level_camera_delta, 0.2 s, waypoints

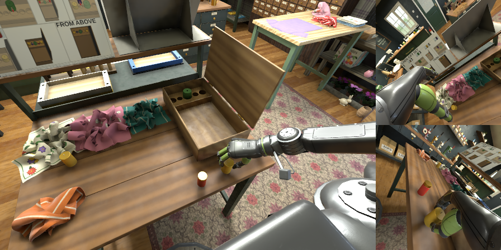R 152 564 317, -26 97 6, -95 -26 18, 31, tips 16 22 124, 24 68 125, 6 68 125, -9 40 61, -21 40 55. L -270 49 379, 0 100 0, 42 0 -91, 96, tips 15 12 123, 21 -106 124, 4 -106 125, -13 -107 122, -28 -104 102. Base. Head -25 48. Camera 607, 1 74 67, 100 -1 0

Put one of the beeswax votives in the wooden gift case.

R500495500500500500485t501516496i499493498m500491497r500500498l500500499 L500500500500500500500 B500500500 E501500
